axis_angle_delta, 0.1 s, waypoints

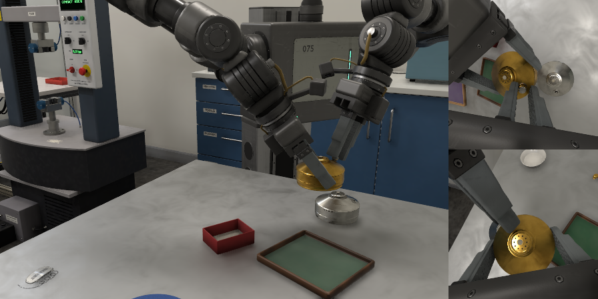R 502 -281 111, 25 56 -79, 91 -41 0, 84. L 500 -244 142, 0 -42 -91, -30 87 -40, 18. Base. Camera 1075 -723 374, -87 39 -30, 41 91 -1

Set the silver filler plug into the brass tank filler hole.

right position: 0.0 0.0 0.1; rotation: 0.37 0.62 0.69 0.2; gripper: 7.4
left position: 0.0 0.0 0.0; rotation: 0.00 0.42 0.91 30.6
base: 0.0 0.0 0.0
